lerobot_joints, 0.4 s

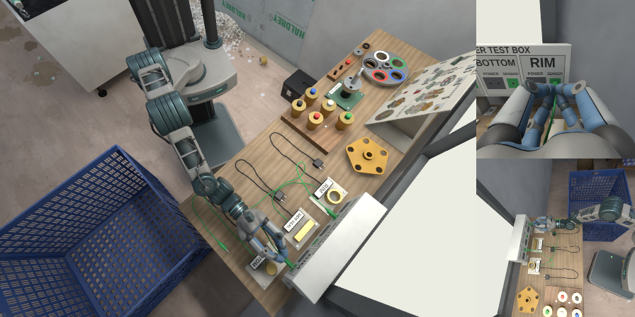R joints 52 -55 67 78 -26 -49 115, 852 16 136, 94 34 -4, 21 -67 -71, 1, tips 0 -11 157, 11 0 158, 0 9 157, -9 0 158. Torso joints 568. Base. Camera 798 -79 834, -36 14 -92, 41 91 -2
{"j1.pos": 51.8, "j2.pos": -55.1, "j3.pos": 66.6, "j4.pos": 77.5, "j5.pos": -25.7, "j6.pos": -48.9, "j7.pos": 114.5, "grip.pos": 1, "thumb_x.pos": 0.0, "thumb_y.pos": -11.5, "thumb_z.pos": 156.7, "index_x.pos": 11.3, "index_y.pos": 0.0, "index_z.pos": 157.7, "middle_x.pos": 0.0, "middle_y.pos": 8.8, "middle_z.pos": 157.0, "ring_x.pos": -8.8, "ring_y.pos": 0.0, "ring_z.pos": 157.9, "t1.pos": 568.4, "forward.pos": 0.0, "left.pos": 0.0, "turn_left.pos": 0.0}

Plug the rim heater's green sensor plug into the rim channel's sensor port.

{"j1.pos": 49.4, "j2.pos": -52.7, "j3.pos": 67.9, "j4.pos": 74.6, "j5.pos": -24.8, "j6.pos": -47.4, "j7.pos": 115.7, "grip.pos": 0, "thumb_x.pos": 0.0, "thumb_y.pos": 20.1, "thumb_z.pos": 133.0, "index_x.pos": -34.4, "index_y.pos": 0.0, "index_z.pos": 115.9, "middle_x.pos": 0.0, "middle_y.pos": -36.1, "middle_z.pos": 115.7, "ring_x.pos": 38.7, "ring_y.pos": 0.0, "ring_z.pos": 113.5, "t1.pos": 568.4, "forward.pos": 0.0, "left.pos": 0.0, "turn_left.pos": 0.0}
